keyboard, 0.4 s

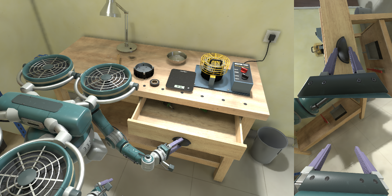R -147 896 392, 36 72 60, 59 32 -74, 80. L 174 857 617, 75 21 63, -14 98 -15, 35. Camera 905, 0 66 75, 100 0 0

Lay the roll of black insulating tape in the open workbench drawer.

L> z25
